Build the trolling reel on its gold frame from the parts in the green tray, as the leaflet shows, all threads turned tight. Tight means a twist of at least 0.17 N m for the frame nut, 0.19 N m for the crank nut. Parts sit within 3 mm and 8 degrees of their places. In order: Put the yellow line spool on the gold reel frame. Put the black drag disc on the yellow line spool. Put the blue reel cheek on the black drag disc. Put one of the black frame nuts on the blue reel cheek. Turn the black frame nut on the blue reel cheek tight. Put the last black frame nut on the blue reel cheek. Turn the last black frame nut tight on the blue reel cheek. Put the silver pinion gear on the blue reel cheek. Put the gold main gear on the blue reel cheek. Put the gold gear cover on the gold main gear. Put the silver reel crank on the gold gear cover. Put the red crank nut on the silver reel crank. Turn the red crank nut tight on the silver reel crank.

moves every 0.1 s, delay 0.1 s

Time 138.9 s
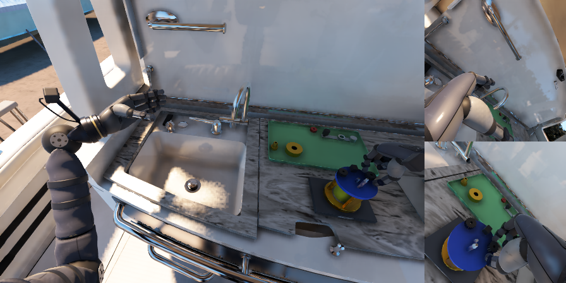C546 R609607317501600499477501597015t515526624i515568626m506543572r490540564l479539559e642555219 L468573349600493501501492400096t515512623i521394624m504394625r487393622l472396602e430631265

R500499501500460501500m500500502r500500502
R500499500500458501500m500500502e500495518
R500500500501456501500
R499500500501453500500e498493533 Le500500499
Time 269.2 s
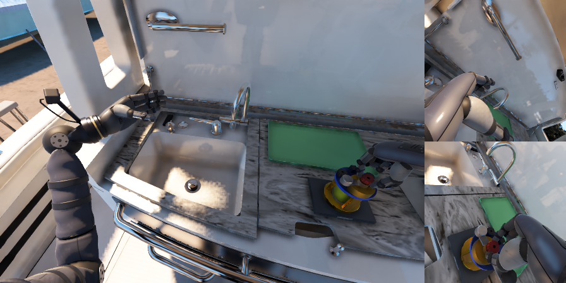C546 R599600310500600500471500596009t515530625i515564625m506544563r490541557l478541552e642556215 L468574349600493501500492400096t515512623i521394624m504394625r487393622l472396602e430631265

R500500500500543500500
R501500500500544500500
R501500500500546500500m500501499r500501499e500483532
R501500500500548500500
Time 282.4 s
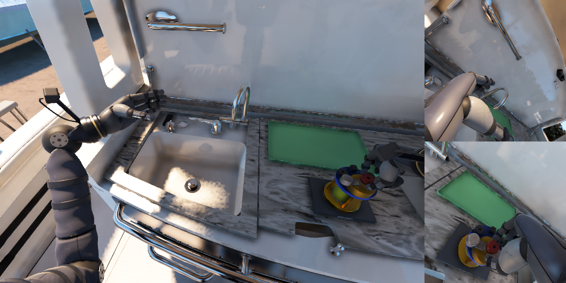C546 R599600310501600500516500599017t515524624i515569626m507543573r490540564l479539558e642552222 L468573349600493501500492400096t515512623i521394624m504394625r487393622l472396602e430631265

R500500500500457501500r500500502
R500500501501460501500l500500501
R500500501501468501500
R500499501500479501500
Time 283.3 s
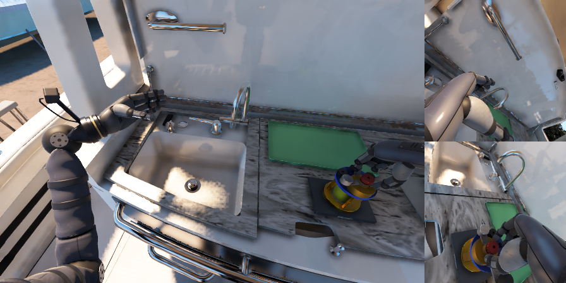C546 R599600310500600501443500582017t515524625i515569626m507543574r490540566l479539560e642555217 L468573349600493501501492400096t515512623i521394624m504394625r487393622l472396602e430631265

Rt500506500i500495500
Ri500494500
Rt500506500i500494500
Rt500501500i500494500
Rt501508498i501492498
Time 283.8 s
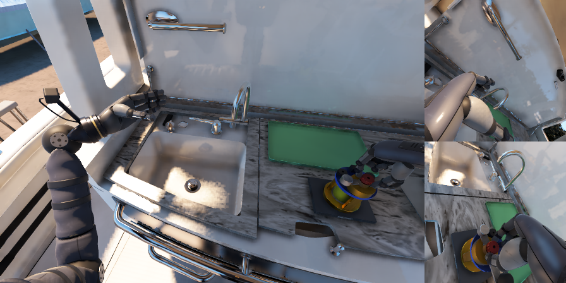C546 R599600310500600501443500582011t515528625i515564626m507543574r490540566l479539560e642555217 L468573349600493501501492400096t515512623i521394624m504394625r487393622l472396602e430631265

R500500500t502522492i503479492m500500498r500500498l500500498
Rt504534486i506469485m500500497r500500497l501500497
Rt504536484i506467484m500500497
Rm500500497r500500497l501501497
R500499500500505500500m500500497r500500497
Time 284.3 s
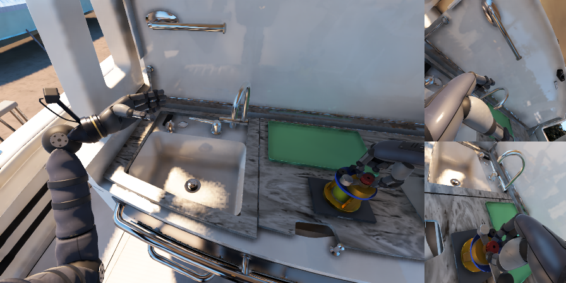C546 R599600310500600501443500582008t515530624i516563626m507543571r490540563l479539557e642555217 L468573349600493501501492400096t515512623i521394624m504394625r487393622l472396602e430631265

R500499500500512500500m500500497l500500498
R500500499500517500500i505467483m500500497r500500497l500500498
R500500499500520500500
R500499500500522500500t508534485m500500497r500501497l500501498
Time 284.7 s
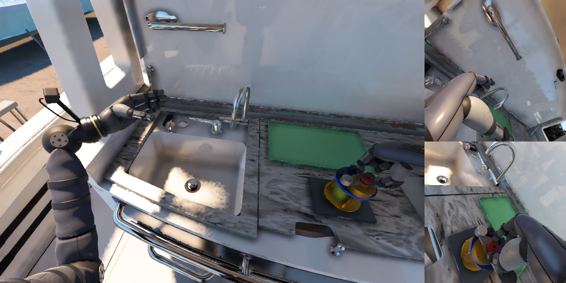C546 R599600310500600501464499593007t511531624i517563626m507544567r490540559l479540554e642556215 L468573349600493501501492400096t515512623i521394624m504394625r487393622l472396602e430631265

R501499500500522500500
R502499500500519500500t512534485i505468484m500500497r500501498l500501498
R502499500500516500500
R502499500500512500500t513534485m500501498r500501499l500501499
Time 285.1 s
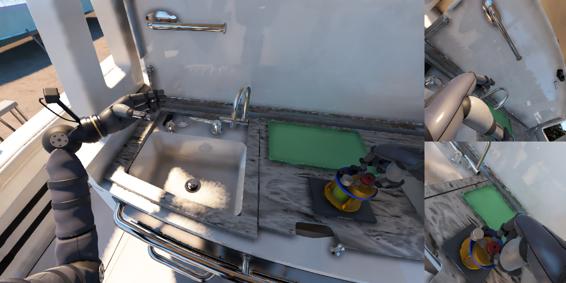C546 R599600310500600501492499600007t509531624i516562625m507544564r490541557l478541551e642556216 L468573349600493501501492400096t515512623i521394624m504394625r487393622l472396602e430631265

R502499500500509500500
R502499499500507499500t514535484r500501499
R502499499500507499500
R502499499500507500500
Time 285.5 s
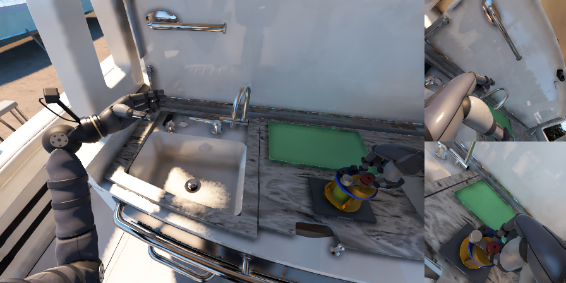C546 R599600310500600501504499600008t510530624i516562625m507545563r490542556l478542551e643555217 L468573349600493501501492400096t515512623i521394624m504394625r487393622l472396602e430631265

R502499499500507500500
R502499499499507500500t514535484r499501500
R502499499499507500500
R502499499500507500500
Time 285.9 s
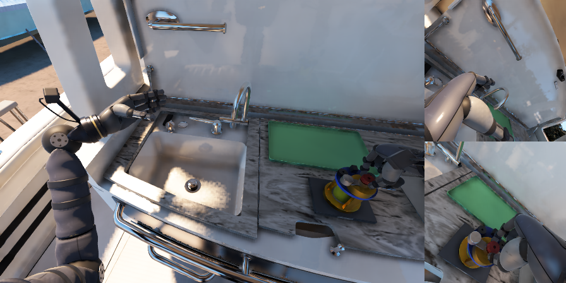C546 R599600310500600501514499599008t510530624i516562625m507545563r490543556l478542551e643554218 L468573349600493501501492400096t515512623i521394624m504394625r487393622l472396602e430631265

R502499499500507500500t515535484
R502499499500508499500
R502499499499508499500
R500500499499507500500t515536483i506469485
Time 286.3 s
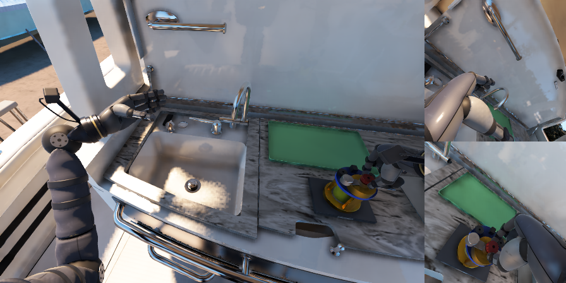C546 R600600310500600501524499597008t515531624i515562625m507544563r489543556l478542551e642553221 L468573349600493501501492400096t515512623i521394624m504394625r487393622l472396602e430631265

R496500500500506501500t509527489i504476490e499494505
R494499500500502501500t501509498i501493498
R492499502499498500500t496498500i500502500 L496501501
R493499502499497500500t497496500i500503500
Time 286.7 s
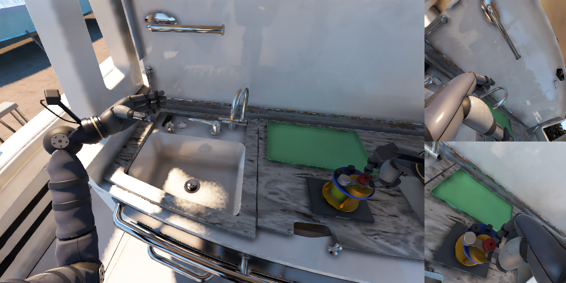C546 R600601310500600501529499596008t516531624i515563625m507544562r489543556l478542551e642553221 L468574349600493501501492400096t515512623i521394624m504394625r487393622l472396602e430631265

R495499501500497500500t499496500i500502500
R499500499500498500500t501496500i500503500 L500500500
Rt501495500i500505500m500499505r500498503l501498502
Rt501497500m500498507r501497504l501497503
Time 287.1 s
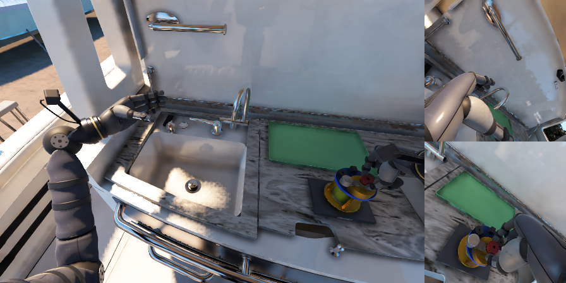C546 R599601310500600501526499597015t514526624i515567625m507544563r489543556l478542551e643553221 L468574349600493501500492400096t515512623i521394624m504394625r487393622l472396602e430631265

Rt501499500i500502500m500498507r500500505l501498505 L501500500
Rt501506500i500496500m499500508r500499507l500499507
hold
R501499499i500495500r500499504
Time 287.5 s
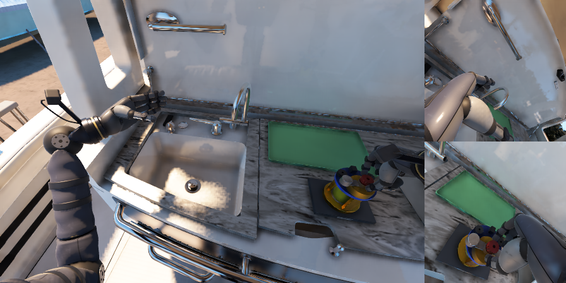C546 R599601310500600501526499597014t515526624i515568625m506542573r490540564l478539558e643553221 L468574349600493501501492400096t515512623i521394624m504394625r487393622l472396602e431631265

R500499500t500504500i500495500m500501501
Rt500504500i500499500 L499500500
R500500500t500505498i501493498
Rt502518494i503481494m500500497r500501498l501501498
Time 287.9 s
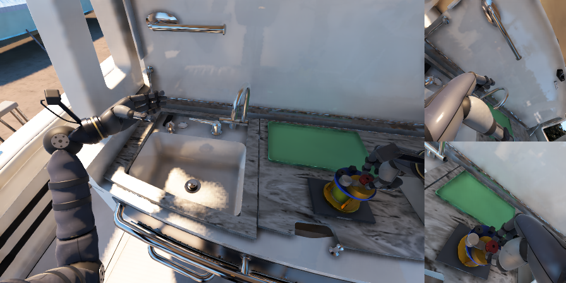C546 R599601310500600501526499597010t515529625i515565626m506543574r490540566l478539560e643553221 L468574349600493501501492400096t515512623i521394624m504394625r487393622l472396602e430631265

Rt503530488i505470487r500500497
R500500500500501500500t504532486i506467485m500500497r500500497l501501497
R499500500500505500500t504533485i506467484m500500497r500500497
R499500500500511500500m500500497r500500497l501500498
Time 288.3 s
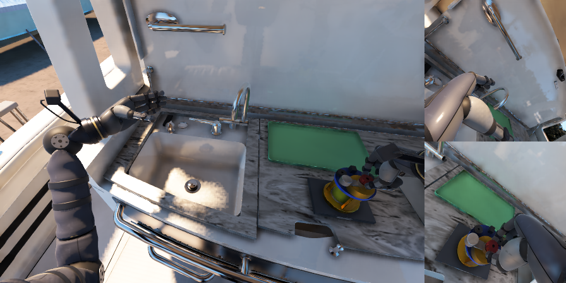C546 R599601310500600501529499596008t515531624i515563625m506544571r490540563l479540557e642553222 L468574349600493501501492400096t515512623i521394624m504394625r487393622l472396602e430631265

R500500500500516500500m500500497r500500497l500500498
R500500500500519500500m500500497r500500497l500500498
R500500499500519500500
R501499499500516500500m500500497r500501497l500501498
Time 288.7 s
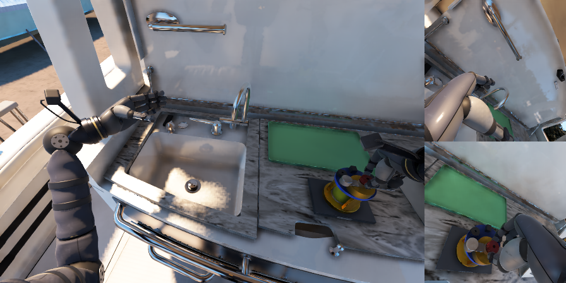C546 R599601310500600501553499585007t511531623i516563625m506544567r490540559l479540554e642550229 L468574349600493501501492400096t515512623i521394624m504394625r487393622l472396602e431631265

R501499499499512500500
R501500499499509500500t512533486m500500497r500501498l500501498
R501500498500507500500
R502499498500507500500
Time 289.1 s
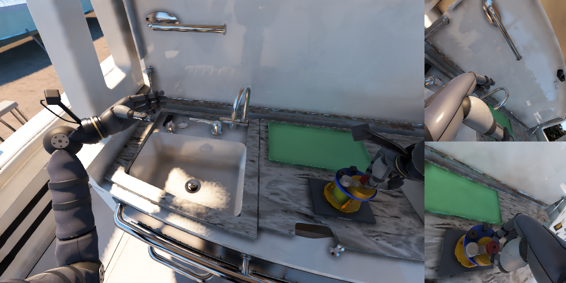C546 R599601310500600501565499576007t509531623i516563625m506544564r490541557l478541552e642548234 L468574349600493501501492400096t515512623i521394624m504394625r487393622l472396602e431631265

R501500498499507500500t514533485i505469485m500501499r500501499l500501499
R499499500500506500500
R498499501500506500500
R497499502500506500500
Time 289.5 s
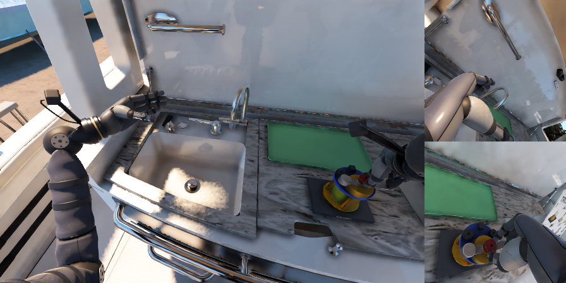C546 R600601309500600500572500570005t514533623i515561625m506545563r490542556l478542551e641547237 L468574349600493501501492400096t515512623i521394624m504394625r487393622l472396602e430631265

R496499504500506500500
R495499506500506500500t509529486i506471486r499501499e497491512 L498501502
R495499506500505500500
R495498505501505500500
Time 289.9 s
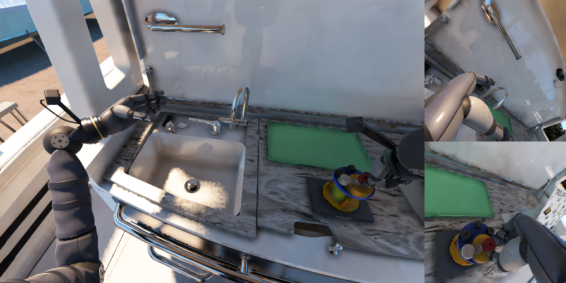C546 R600601309500600500579500562003t513535623i516561624m506545563r490543556l478542551e640545240 L468574349600493501501492400096t515512623i521394624m504394625r487393622l472396602e430631266

R495499505501506501500
R496499505500505501500t508522492i504478491
Rt503508498i501492498
R496499506501498500500t501499500i500501500
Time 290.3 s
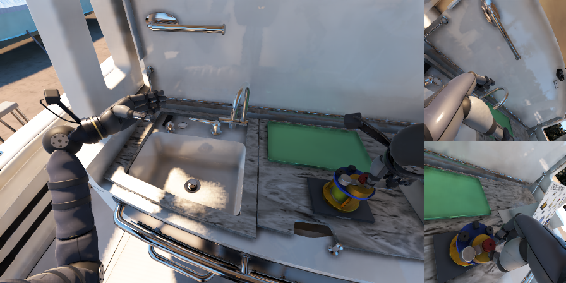C546 R600601309500600500584500555003t512535623i516561624m506545563r490543556l478542551e639544243 L468574349600493501501492400096t515512623i521394624m504394625r487393622l472396602e430631266

R496499505501497500500t502498500i500502500
R497499503500497500500t503498500i500502500
Rt503498500i500502500
Rt504494500i500504500m500499505r500498504l501498503 L501500501
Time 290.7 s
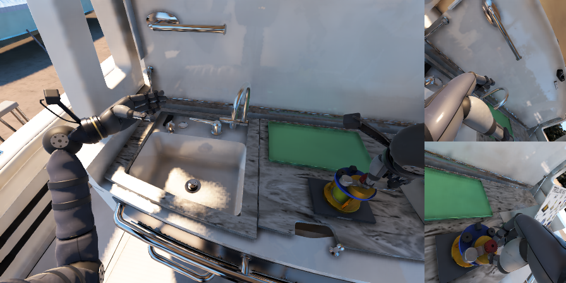C546 R599601309501600501582499557011t511530623i515565625m506545563r490543556l478542551e640544242 L468574349600493501501492400096t515512623i521394624m504394625r487393622l472396602e430631265

Rt504494501i500506500m500499504r500499503l500499503
Ri500504500m500499508r500498507l500499504
R500500500500498501500t501498501i500501500m500500506r500499504
R500500500500491500500i500498500m500500506l501498504
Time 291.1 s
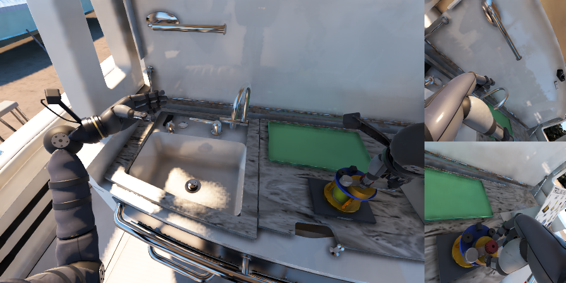C546 R599601310500600501581500559019t515523624i515571625m506543571r490540562l478541555e640544242 L468574349600493501501492400096t515512623i521394624m504394625r487393622l472396602e430631265

R500500500500481500500t500501500m500500502r500500502
R500500500500466500500i500499500m500500502l501499503 L500500499
R499500500500454500500r500500502 L499500499
R500500500500452500500r500500502
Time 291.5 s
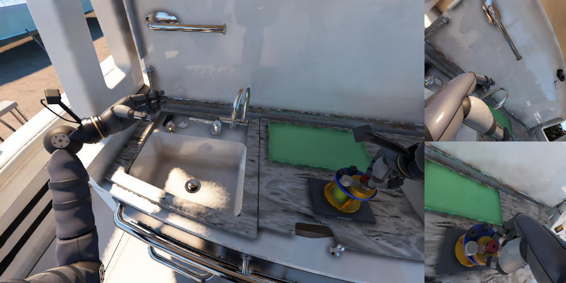C546 R599601310500600500545500590017t515524624i515569625m507543574r490540564l479539559e642551227 L468574349600493501500492400096t515512623i521394624m504394625r487393622l472396602e430631265

R500500500501454500500
R499500501501461501500
R500500501501470501500 L500500500
R500499501501482500500
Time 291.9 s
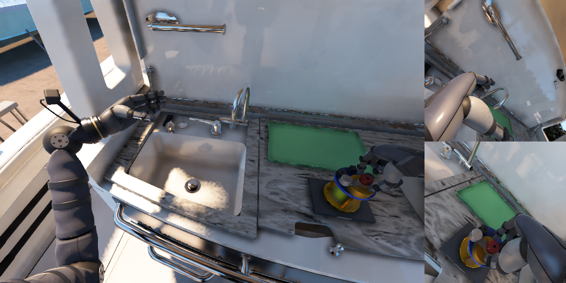C546 R599601310500600500492500600017t515524624i515570625m507543574r490540565l479539559e642555217 L468574349600493501501492400096t515512623i521394624m504394625r487393622l472396602e430631265

hold
R500500499
hold
hold
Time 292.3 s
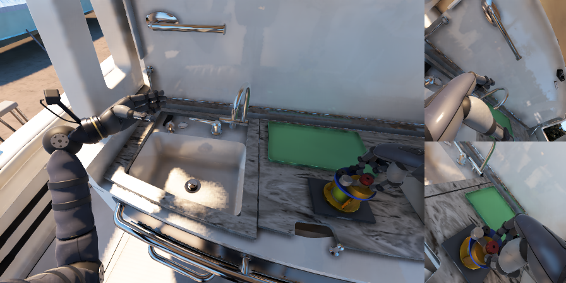C546 R599600310500600501482499598017t515524624i515570625m507543574r490540566l479539559e642556215 L468574348600493501501492400096t515512623i521394624m504394625r487393622l472396602e430631265

hold
Rt500505500i500496500
hold
Ri500496500
Rt500504500i500496500
Rt500504500i500496500
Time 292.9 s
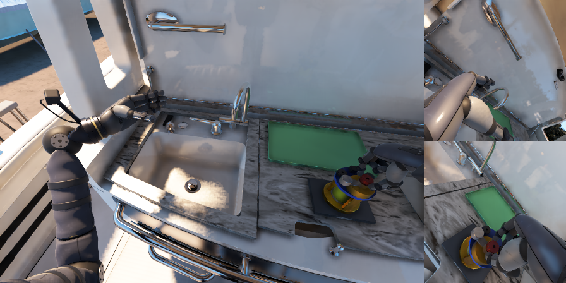C546 R599600310500600501482499598010t515529625i515565626m507543574r490540566l479539559e642556215 L468574348600493501501492400096t515512623i521394624m504394625r487393622l472396602e430631265

Rt500507498i501492498
Rt501520493i503480493m500500498r500500498l500500498
Rt503531486i505469486m500500497r500500497l501500497
R500500500500501500500t504533485i506468485m500500497
R500500500500506500500t504533485i506468484m500500497r500500497l501501497
R500499500500513500500m500500497r500500497
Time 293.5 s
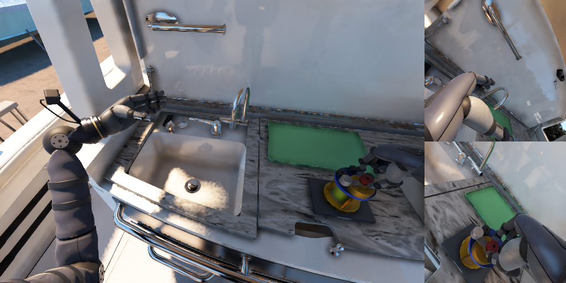C546 R599601310500600501486499599007t515531624i516564625m507543570r490540562l479539556e642556215 L468574348600493501501492400096t515512623i521394624m504394625r487393622l472396602e430631265

R500499501500518500500m500500497l500500498
R501500500500521500500m500500497r500501497l500500498
R501500500500522500500
R502499500500521500500t510533485i506469485m500500497r500501497l500501498
